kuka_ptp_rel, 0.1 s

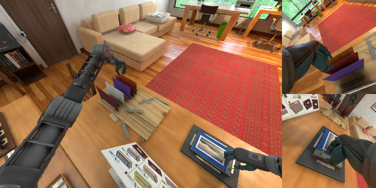R joints 69 77 -85 98 -63 55 118, 479 -354 51, -4 1 -100, 35 94 -1, 21, tips 15 29 124, 24 65 125, 7 65 125, -10 40 66. L joints 73 27 -28 39 49 -75 -21, 758 384 189, -6 0 -100, -96 28 6, 20, tips 15 -29 124, 24 -64 125, 6 -65 125, -10 -40 66. Torso joints 303. Base. Camera 233 28 665, 62 24 -75, 36 -93 0

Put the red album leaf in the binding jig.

R: PTP_REL {A1 0.11, A2 0.07, A3 0.09, A4 0.08, A5 -0.01, A6 0.17, A7 0.12}
R: GRIP(20.9)
L: GRIP(19.9)
